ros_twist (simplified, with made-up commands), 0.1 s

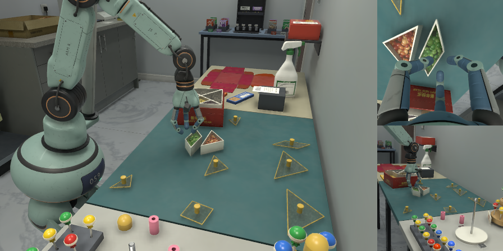R 370 109 68, 4 -1 -100, -99 16 -4, 32, tips 0 -24 146, 21 12 146, -21 12 146. Base. Camera 653 -774 537, -27 86 -44, 95 30 0

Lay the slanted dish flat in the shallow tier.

twist: {linear: {x: 0.000, y: 0.000, z: 0.000}, angular: {x: 0.00, y: 0.00, z: 0.00}}
gripper: {position: 0.026}
thumb: {thumb_x: 0.000, thumb_y: 0.041, thumb_z: 0.000}
index: {index_x: -0.041, index_y: -0.021, index_z: 0.001}
middle: {middle_x: 0.038, middle_y: -0.024, middle_z: -0.002}
cmd_vel: {linear: {x: 0.000, y: 0.000}, angular: {z: 0.00}}
